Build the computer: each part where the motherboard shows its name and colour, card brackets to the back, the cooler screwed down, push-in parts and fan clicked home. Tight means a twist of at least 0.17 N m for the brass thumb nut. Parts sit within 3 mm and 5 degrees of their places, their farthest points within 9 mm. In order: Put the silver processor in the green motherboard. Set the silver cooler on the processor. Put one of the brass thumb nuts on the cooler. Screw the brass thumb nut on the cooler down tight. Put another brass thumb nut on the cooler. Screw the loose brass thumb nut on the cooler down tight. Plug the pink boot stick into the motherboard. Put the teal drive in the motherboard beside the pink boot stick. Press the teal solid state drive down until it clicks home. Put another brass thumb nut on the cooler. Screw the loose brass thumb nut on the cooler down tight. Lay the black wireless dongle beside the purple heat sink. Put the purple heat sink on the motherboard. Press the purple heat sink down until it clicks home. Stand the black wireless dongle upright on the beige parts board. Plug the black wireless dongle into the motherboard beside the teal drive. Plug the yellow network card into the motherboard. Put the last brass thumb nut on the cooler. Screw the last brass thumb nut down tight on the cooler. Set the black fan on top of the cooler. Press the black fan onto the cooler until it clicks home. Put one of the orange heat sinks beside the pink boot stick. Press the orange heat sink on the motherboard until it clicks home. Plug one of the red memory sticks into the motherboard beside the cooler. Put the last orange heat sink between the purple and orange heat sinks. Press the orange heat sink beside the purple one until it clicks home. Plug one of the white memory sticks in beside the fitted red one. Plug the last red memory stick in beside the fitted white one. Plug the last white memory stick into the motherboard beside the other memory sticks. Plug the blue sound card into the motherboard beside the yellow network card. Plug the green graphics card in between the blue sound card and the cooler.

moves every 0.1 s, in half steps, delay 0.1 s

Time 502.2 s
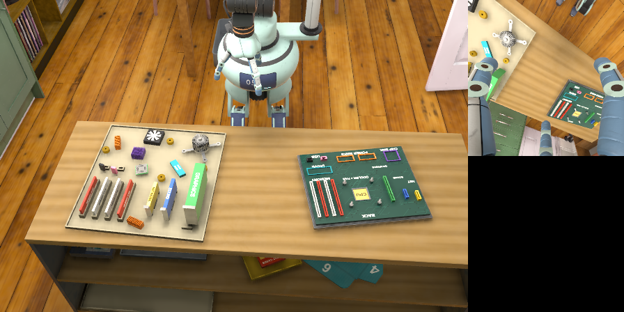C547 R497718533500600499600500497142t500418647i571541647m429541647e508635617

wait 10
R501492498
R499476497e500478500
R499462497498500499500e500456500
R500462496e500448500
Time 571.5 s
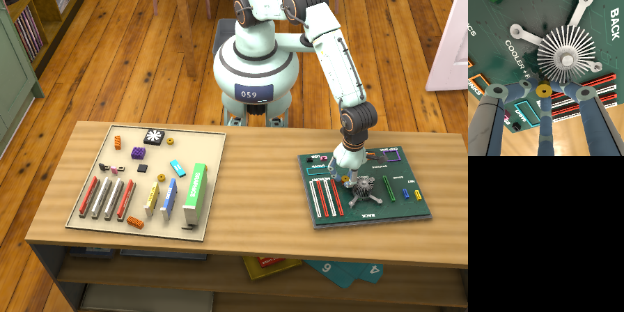C547 R572779482500600499426499433021t500478647i514508648m484509647e540670549

R502500501500504500500t500512495i485491491m517490491
R502500501500522500500t500513494i483490489m518489489
R502498501500542500500t500515492i480489487m520487487
R502498501500552500500t500518491i477488485m522484485
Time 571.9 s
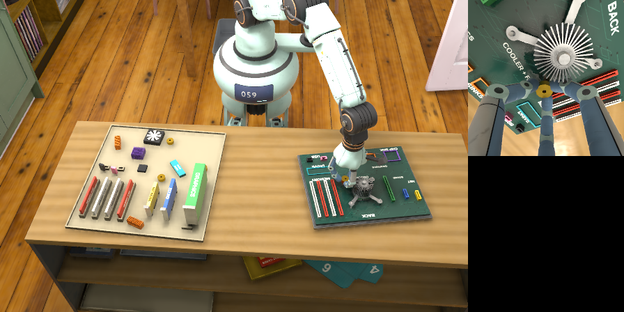C547 R572779482499600499419499441018t500480646i513507646m487510646e540670549

R500500500500552500500t500520490i474487482m523481482
R500498500500552500500t500521489i471487480m525478480
R501498503498552499500i471490480m524477479
R501498503498554499500i471492481m523476479
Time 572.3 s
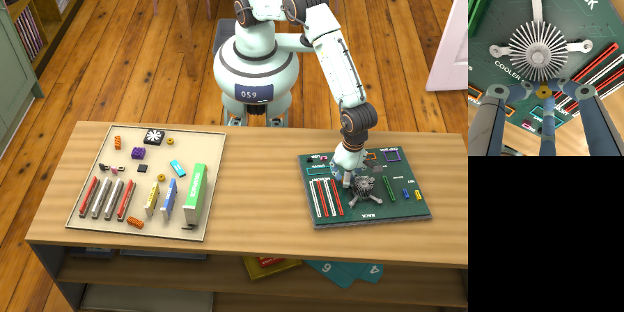C547 R572779482499600499403499477017t500481645i514502645m489513646e540670548

R502498501500550500500i470494481m522474479
R500498500500530500500i469496481
Rm521473480
R502498501500502500500i468497481m520472480
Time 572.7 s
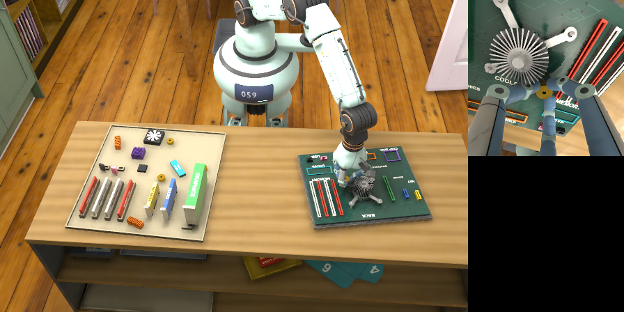C547 R572779482500600499400500504017t500482645i514502645m490513646e540670549

hold
Rt500515492i474495485m519479484
R502498501500498500500t500505498i491499496m506492496
R502498501500488500500t500499500i501500500m499500500
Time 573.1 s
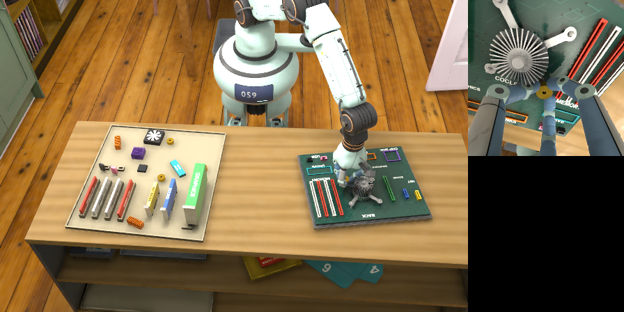C547 R572779482500600499400500504017t500482645i514502645m490513646e540670548

R502498501500454500500t500497500i503502500m497501500
R500498500500418500500t500495500i504502500m496502500
R500500500500402500500t500492501i508508500m491501500
R500500500500406500500t500494501i506509501m490500500
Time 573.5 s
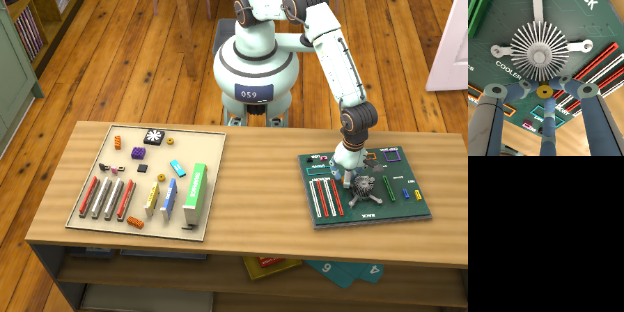C547 R572779482500600499407499463025t500478645i518504646m486515646e540670549

R500500500500442500500t500498501i504507501m493498500
Ri501504500
Ri500502500
R500500500502500501500
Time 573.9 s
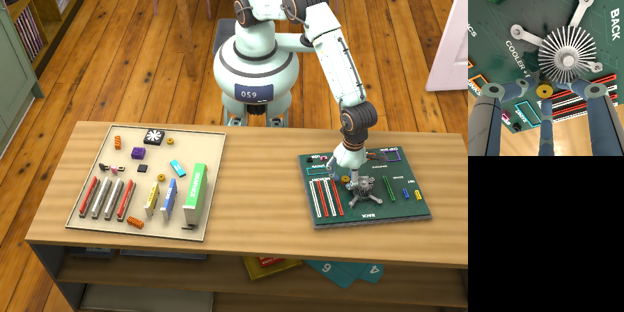C547 R572779482500600498426499433035t500474646i523512646m478514646e540669549

Rm500499500
hold
Rt500505500i496498500m503497500
hold
Rt500505500m504498500
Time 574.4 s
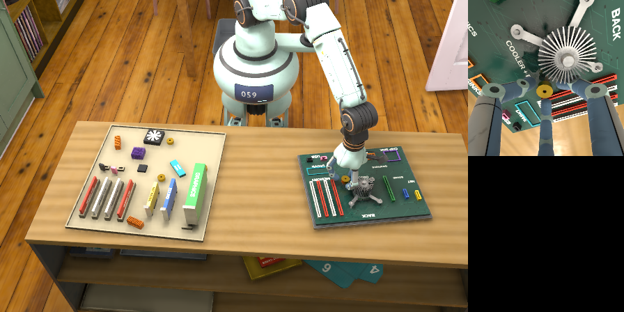C547 R572779482499600499426499433034t500475647i522512646m478513646e540670549

Rt500505500i496498500m504498500
Rt500505500i496498500m504498500
Rt500499500i496498500m504498500
Rt500499499i496498500m504498500
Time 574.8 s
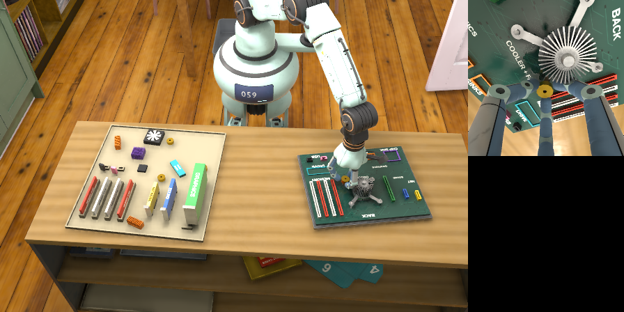C547 R572779482499600499426499433023t500481647i517510646m483510646e541670549

Ri496498500m499500500
Rt500501500i499500500m501499500
Rt500510496i490494494m511493494
Rt500517492i482489488m520488488
Rt500517492i480488487m521488487
R500500500500504500500
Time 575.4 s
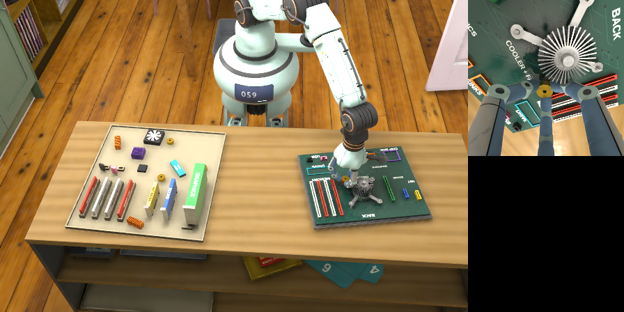C547 R572779482499600499426499433018t500481646i513508646m486509646e540670549

R500498500498522499500t500517492m519488488
R500498500498542499500i481488487m519487487
R500500500500550500500i480488487m519486487
R501500498500552500500t500520490i476488484m521483485
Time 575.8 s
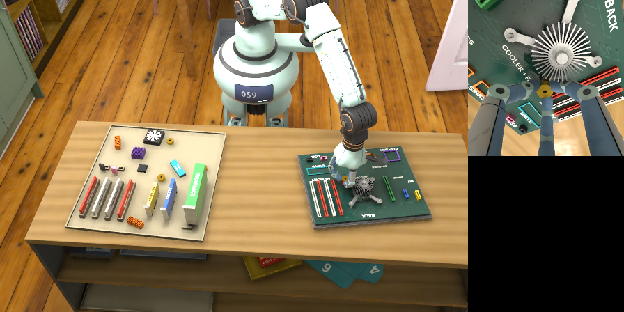C547 R572779482500600499414499449017t500481646i514506646m488510645e540670549

R501498498500554500500t500522488i473488481m521481483
R501498498498554499500t500523488i472488481
R501498496498554499500m521479483
R501498496500550500500m520479483
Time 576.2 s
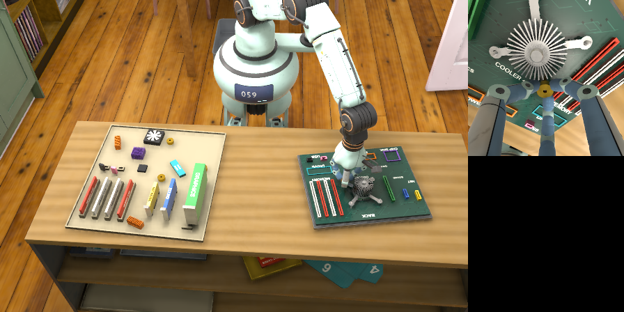C547 R572779482500600499402500481017t500481646i515506646m489511645e540669549

R501498496500532500500
hold
Ri471489481m520477483
hold
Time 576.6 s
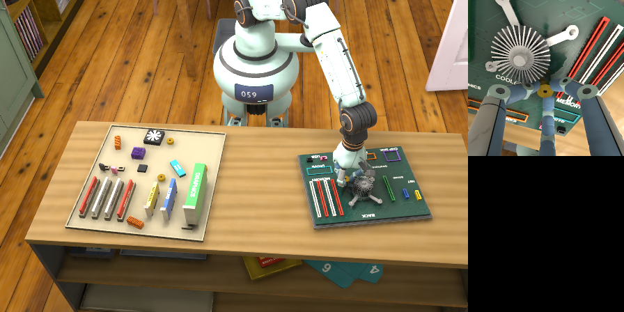C547 R572779482500600499400500504017t500482646i515506646m489511645e540670549

Rt500517491i478491486m518485487
R501496496t500506497i492497496m505493496
R501494496t500499500i501500500m499500500
R501486496t500497500i502501500m497501500
R499476497t500495500i504502500m496502500
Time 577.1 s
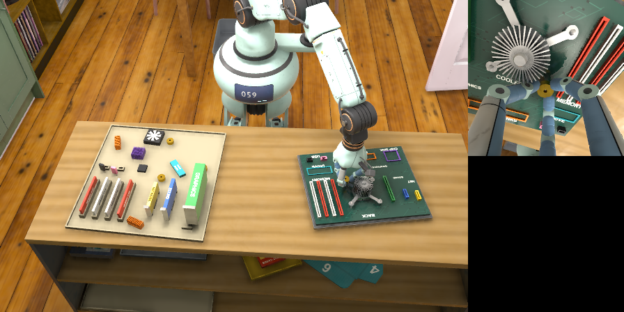C547 R572779482500600499400500504020t500481646i516506646m488512646e540669549

R487464499t500493500i507505500m492501499
R471454503500502500500t500496500i506505500m492501500
R442454505i503504501m494500501
R415464507500504500500
